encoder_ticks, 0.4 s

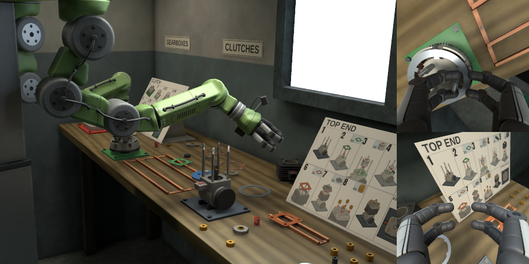R joints 17 -29 83 51 128 72 -71, 571 -468 197, 50 -63 -59, -79 -62 0, 28, tips 18 -22 130, 18 22 131, -18 22 131, -18 -22 130. L joints 12 -4 62 44 45 -127 78, 528 290 62, 0 0 -100, -71 -70 0, 10, tips 19 15 131, 18 -11 131, -18 -15 129, -18 13 130. Torso joints 729. Base. Camera -547 -1222 548, 69 68 -23, 71 -71 1
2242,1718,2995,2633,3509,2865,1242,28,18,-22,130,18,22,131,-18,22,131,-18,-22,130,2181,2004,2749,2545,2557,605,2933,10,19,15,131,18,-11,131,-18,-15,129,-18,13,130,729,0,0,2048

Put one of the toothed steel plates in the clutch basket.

2240,1720,2994,2631,3508,2866,1242,27,18,-21,130,18,22,130,-18,22,130,-18,-22,130,2184,2007,2741,2543,2554,613,2926,0,18,12,129,18,-8,130,-18,-11,127,-18,10,129,729,0,0,2048
